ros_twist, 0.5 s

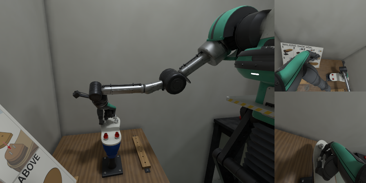R 529 -382 169, 0 0 -100, -41 -91 0, 6, tips 17 32 106, 18 62 109, 6 45 63, -10 42 56, -22 42 51. L 499 30 645, -4 -73 -68, -93 -22 29, 96, tips 15 12 123, 21 -106 124, 4 -106 125, -13 -107 122, -28 -104 102. Base. Camera 514 262 494, -23 -94 -24, -97 23 2

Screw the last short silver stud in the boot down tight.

right_twist: {linear: {x: 0.001, y: -0.006, z: 0.000}, angular: {x: 0.01, y: 0.00, z: 2.02}}
right_gripper: {position: 0.015}
right_thumb: {thumb_x: 0.001, thumb_y: -0.012, thumb_z: 0.001}
right_index: {index_x: -0.002, index_y: 0.009, index_z: -0.001}
right_middle: {middle_x: 0.000, middle_y: -0.001, middle_z: 0.014}
right_ring: {ring_x: 0.001, ring_y: -0.003, ring_z: 0.011}
right_little: {little_x: 0.000, little_y: -0.003, little_z: 0.010}
left_twist: {linear: {x: 0.000, y: 0.000, z: 0.000}, angular: {x: 0.00, y: 0.00, z: 0.00}}
left_gripper: {position: 0.096}
left_thumb: {thumb_x: 0.000, thumb_y: 0.000, thumb_z: 0.000}
left_index: {index_x: 0.000, index_y: 0.000, index_z: 0.000}
left_middle: {middle_x: 0.000, middle_y: 0.000, middle_z: 0.000}
left_ring: {ring_x: 0.000, ring_y: 0.000, ring_z: 0.000}
left_little: {little_x: 0.000, little_y: 0.000, little_z: 0.000}
cmd_vel: {linear: {x: 0.000, y: 0.000}, angular: {z: 0.000}}
